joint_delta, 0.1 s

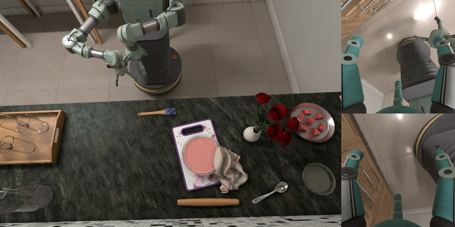R joints 86 42 -97 119 -128 99 93, 422 -176 697, 0 0 -100, -70 71 0, 142, tips 0 -82 147, 71 41 147, -71 41 147. L joints 118 4 -95 65 -106 122 -70, 521 -17 987, 0 0 -100, 0 -100 0, 142, tips 0 82 147, 71 -41 147, -71 -41 147. Torso joints 174. Base. Camera 1179 181 1899, -36 -2 -93, 3 100 -4

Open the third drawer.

Rt500502500i499499500m501499500 L493505504507497493521500t500498500i498501500m502501500 B500500500
